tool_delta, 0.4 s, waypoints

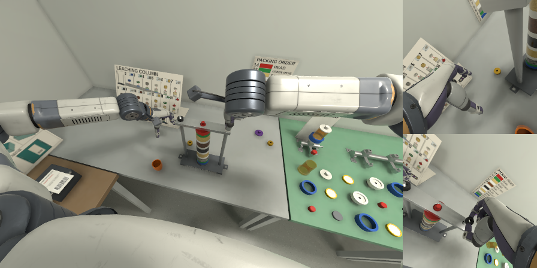R 92 352 325, 1 100 1, 25 -2 97, 8, tips 18 30 107, 18 62 108, 7 45 64, -10 42 58, -22 41 52. L -170 513 449, 0 100 0, -57 0 -82, 90, tips 15 7 124, 23 -97 127, 6 -99 125, -10 -40 66, -21 -39 60. Base. Head 15 51. Camera 655, 0 78 63, 100 0 0

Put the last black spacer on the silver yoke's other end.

R499499520501501500496t500502499i501496498m500500500r500500500l500500500 L510447505500500533464t500479500i500517499m500519500r500500500l500500500 B500500500
